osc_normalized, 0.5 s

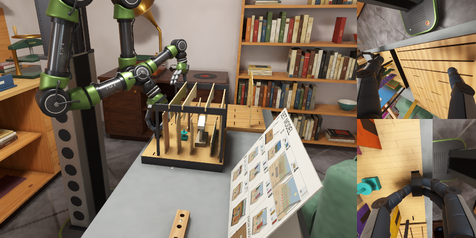R 305 -58 58, 0 0 -100, -100 0 0, 15, tips 0 -16 144, 12 17 146, -12 16 146. L 311 378 123, -1 -56 -83, 35 77 -53, 126, tips 0 75 146, 12 -74 147, -12 -74 147. Base. Camera 617 -1082 529, -20 91 -38, 98 21 0

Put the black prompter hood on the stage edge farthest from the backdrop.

[0.007, -0.009, -0.012, 0.013, 0.006, 0.014, 1.00, 0.000, 0.000, 0.000, 0.000, 0.000, 0.000, 0.000, 0.000, 0.000, 0.000, 0.000, 0.000, 0.000, 0.000, 0.000, -1.00, 0.000, 0.000, 0.000, 0.000, 0.000, 0.000, 0.000, 0.000, 0.000, 0.000, 0.000, 0.000]
